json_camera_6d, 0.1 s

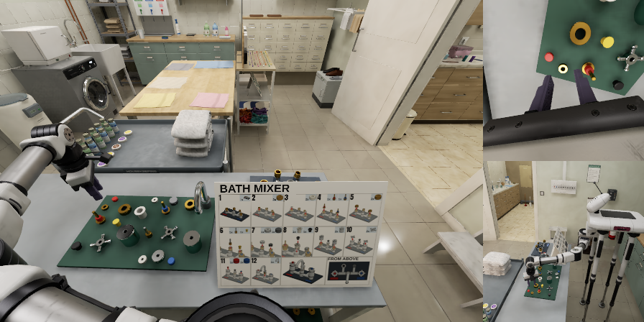R -488 105 636, 1 75 66, 48 58 -66, 35. Base. Camera 1461, 0 -75 -66
{"arm": {"position": [-0.488, 0.105, 0.636], "rotation": [0.877, -0.323, 0.356, 0.480, 0.577, -0.660], "gripper": 0.035}, "base": [0.000, 0.000, 0.000]}

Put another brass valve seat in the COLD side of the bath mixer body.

{"arm": {"position": [-0.502, 0.111, 0.638], "rotation": [0.877, -0.318, 0.359, 0.480, 0.580, -0.658], "gripper": 0.035}, "base": [0.000, 0.000, 0.000]}
